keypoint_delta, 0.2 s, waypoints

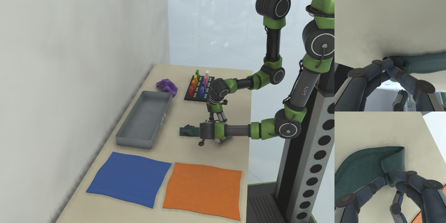R 236 1012 1361, 20 94 -26, 58 -33 -75, 17, tips 0 -18 146, 12 16 147, -12 16 147. L 231 1046 1300, 55 74 39, -58 0 81, 0, tips 0 3 144, 12 -3 146, -12 -4 146. Base. Camera 1080, -2 55 83, 100 4 0

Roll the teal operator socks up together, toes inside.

R525493475476503528472517533i500500500m500502500 L500499500500501500500500500t500495497i500505498m500504498 B500500500
